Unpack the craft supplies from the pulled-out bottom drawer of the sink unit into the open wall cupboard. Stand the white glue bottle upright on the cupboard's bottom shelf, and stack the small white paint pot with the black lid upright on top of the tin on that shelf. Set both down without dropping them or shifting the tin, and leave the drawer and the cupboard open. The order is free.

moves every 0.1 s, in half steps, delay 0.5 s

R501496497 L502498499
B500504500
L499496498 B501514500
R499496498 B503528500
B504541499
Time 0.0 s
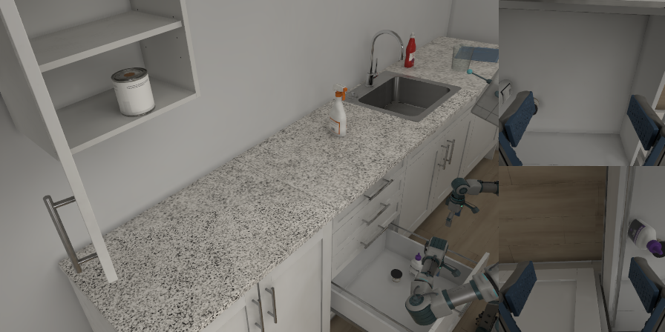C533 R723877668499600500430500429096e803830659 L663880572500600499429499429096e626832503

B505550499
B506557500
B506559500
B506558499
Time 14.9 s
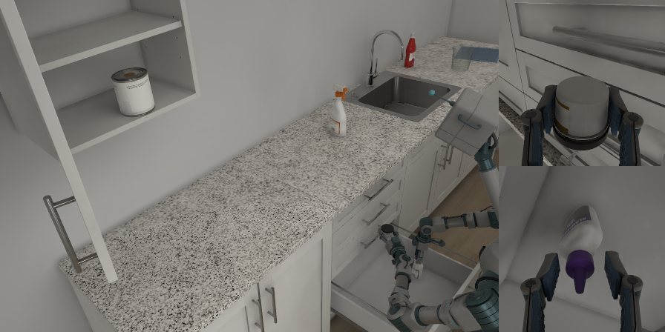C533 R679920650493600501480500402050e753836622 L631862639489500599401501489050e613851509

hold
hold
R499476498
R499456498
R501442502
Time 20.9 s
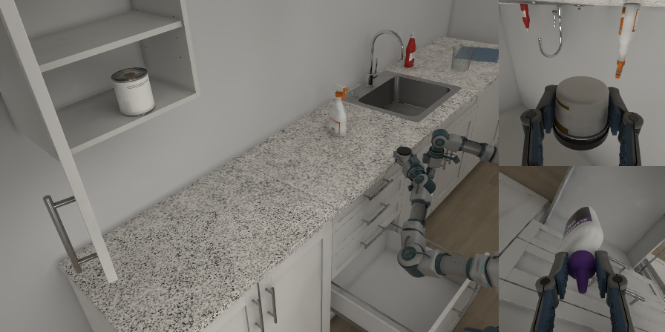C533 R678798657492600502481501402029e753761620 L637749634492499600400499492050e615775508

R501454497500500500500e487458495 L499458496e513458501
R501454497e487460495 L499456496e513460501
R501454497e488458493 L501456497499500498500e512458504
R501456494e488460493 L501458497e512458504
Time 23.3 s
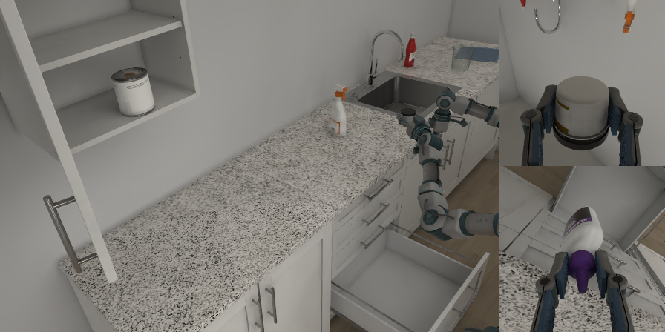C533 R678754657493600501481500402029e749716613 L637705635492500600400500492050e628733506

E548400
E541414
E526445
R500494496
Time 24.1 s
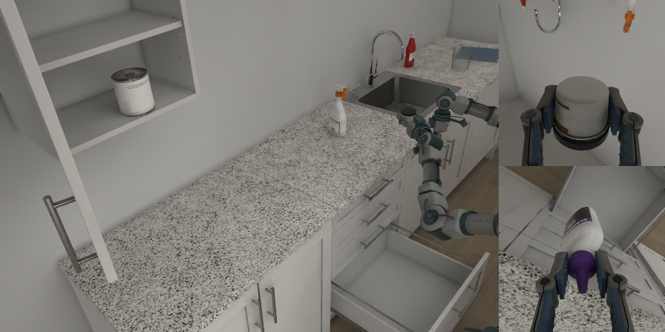C533 R678754657493600501481500402029e749716613 L637705635492500600400500492050e628733506

hold
R501492496 L501494496
R501486496e490494497 L501486496e511496507
R501472496e488486496 L501474496e520488508
R501458496e487474494 L501460496e522474507
R502448495e488464496 L501450496e520464508
R502440495e486460496 L501442496e517458511
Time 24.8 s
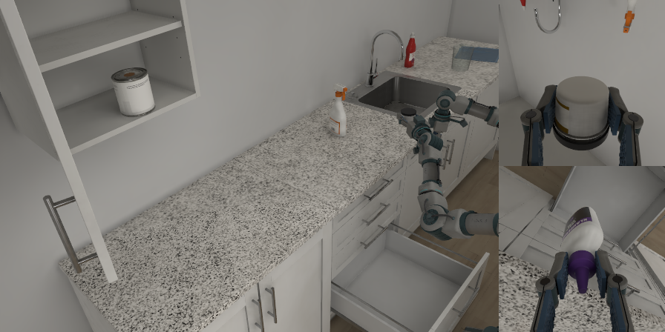C533 R678754657493600501481500402029e749716613 L637705635492500600400500492050e628733506

R501446496e486460496 L501448496e513460508
R499454496e489462498 L500456494e511462507
R499458496e490464497 L501458496e510464505
R501456496e490464497 L501458496e511462507
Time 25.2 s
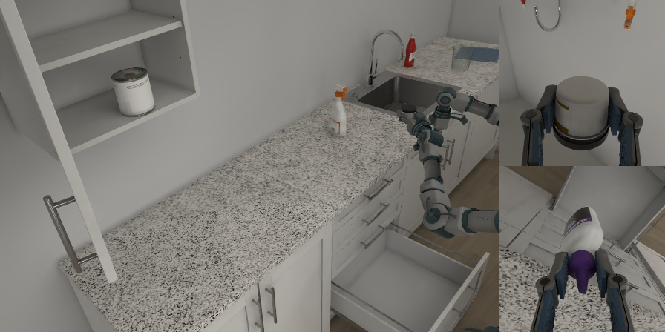C533 R678749657493600501481500402029e748713612 L637700635493500600400500493050e631730506

R501456496e490462497 L501458496e510460505
R501454496e490460497 L501456496e511460507
R501454496e490462497 L501456496e511460507
R501454496e488464496 L500456494e511460507
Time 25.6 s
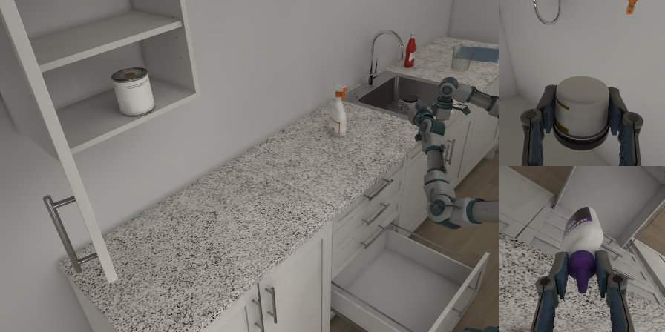C533 R678739657493600501481500402029e747705612 L637690635492500600400500492050e633722507

R501460496e490466495 L500460494e512462504
R500470494e490470495 L501470496e514470504
Re490486495 Le512486504
hold
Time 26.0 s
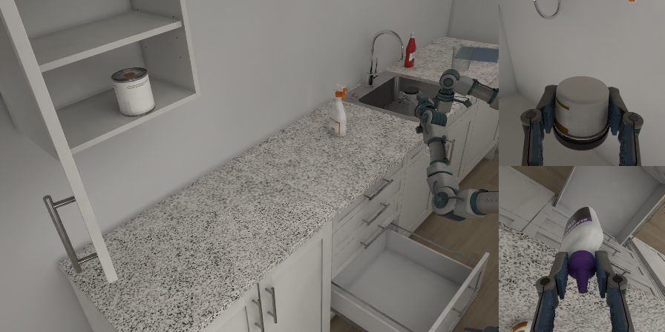C533 R678730657493600501481500402029e746697611 L637681635493500600400500493050e635715507

hold
R501492497
hold
B500501500
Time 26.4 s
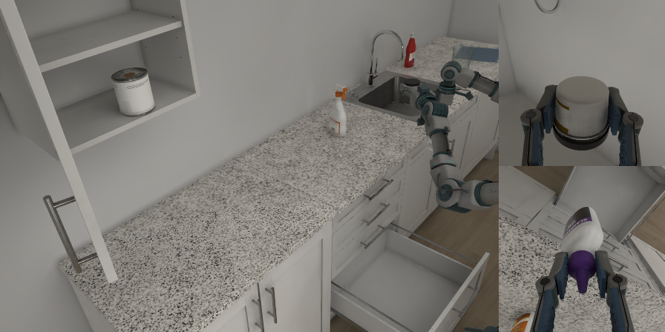C533 R678722657493600501481500402029e745690610 L637673635493500600400500493050e638708507

B500504500
B500509499
B500516498
B501523497
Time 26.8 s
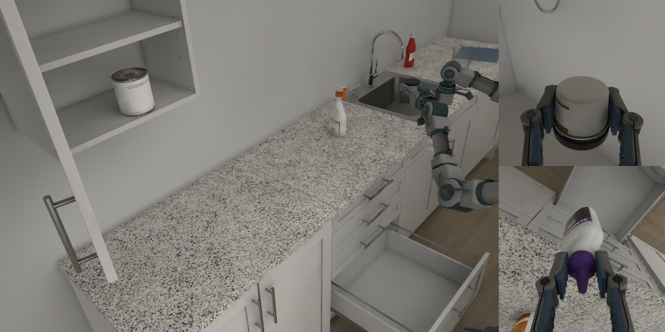C533 R678723657493600501481500402029e745690610 L637674635493500600400500493050e638708507

B501529496
B501535495
B501541495
B501546494
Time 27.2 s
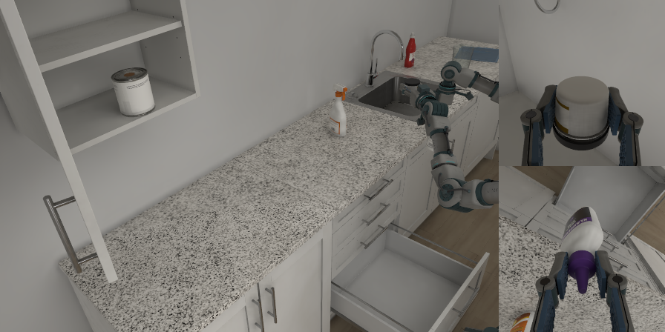C533 R678723656492600501480499402029e744690608 L637674634493500600400500493050e637708506

B501550493
B501554492
B502559492
B502562492
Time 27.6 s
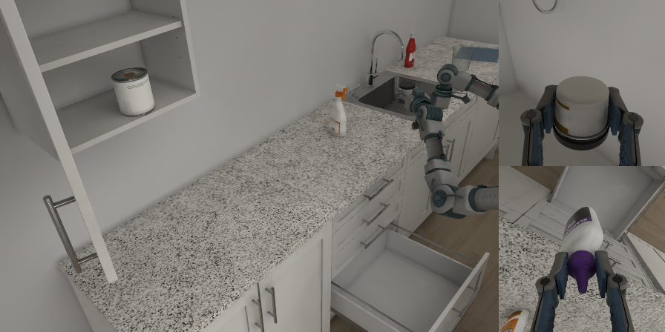C533 R671723648492600501479499402029e736690600 L629674627494500600400500494050e627708498

B502565492
B502568491
B502570491
B502571491
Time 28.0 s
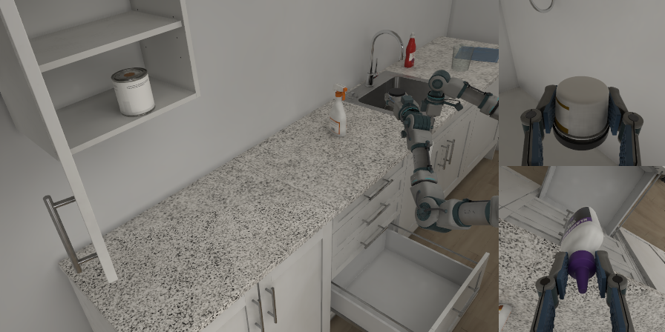C533 R658722633493600501477500403029e722690584 L615673613496500600400500496050e612708485

B502571490
B502572490
B502571491
B502569491
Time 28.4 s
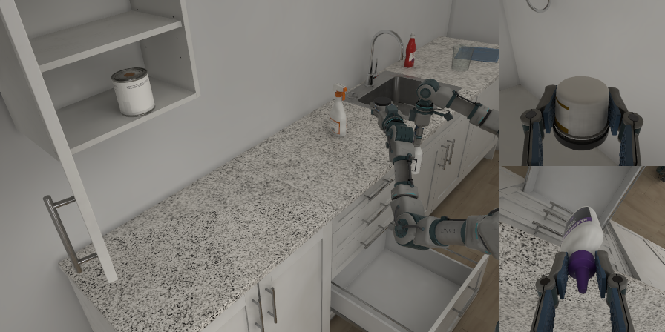C533 R641722616493600501475500403029e704690565 L598673596498500600400500498050e591708468

B502567491
B502566491
B501563492
B501559492
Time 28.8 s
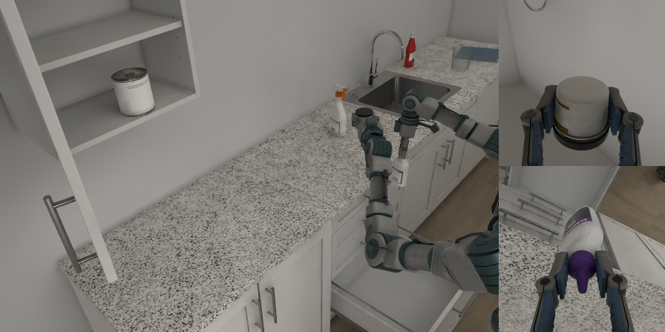C533 R621722596493600502472500404029e683690543 L578673578501500600400500501050e568708451

B502555493
B502550494
B501545494
B501540494
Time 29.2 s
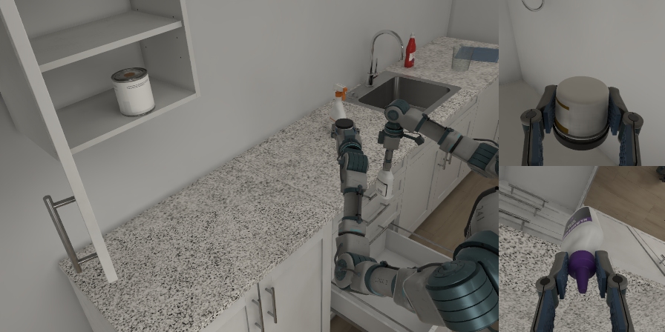C533 R602722578493600502469500405029e663690524 L558673561504500600400500504050e545708435

B501534495
B500528497
B500522498
B500516498
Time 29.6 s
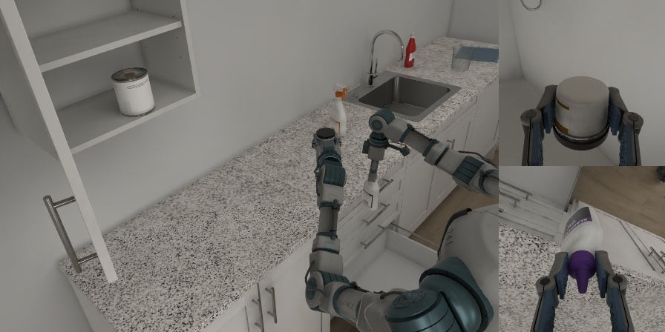C533 R586722563493600502467500406029e646690508 L541673548506500600400500506050e526708422

B500509498
B502504499
B511504499
B525509497
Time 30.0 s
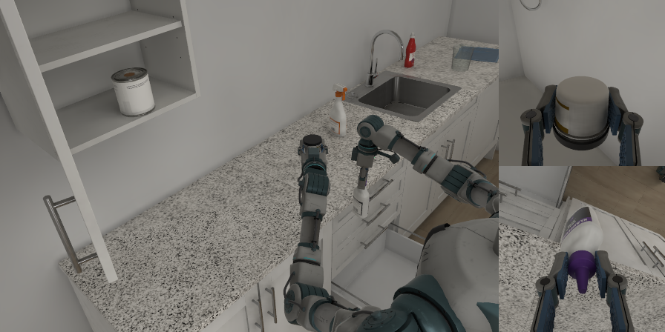C533 R575722555493600502466500406029e635690499 L531673539508500600400500508050e514708414

B538515494
B546520493
B547520493
B542518494
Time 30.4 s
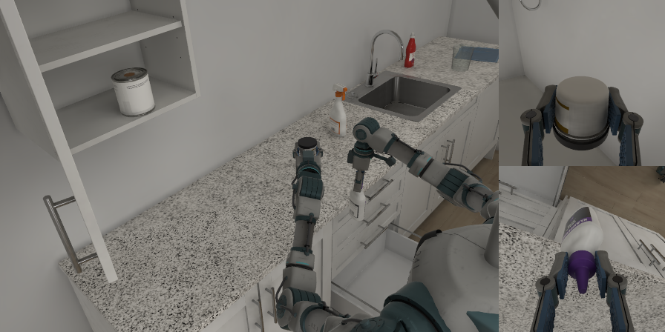C533 R572722552493600503465500406029e631690496 L528673537508499600400500508050e510707412

B531512495
B516505497
B509500500
B517501503
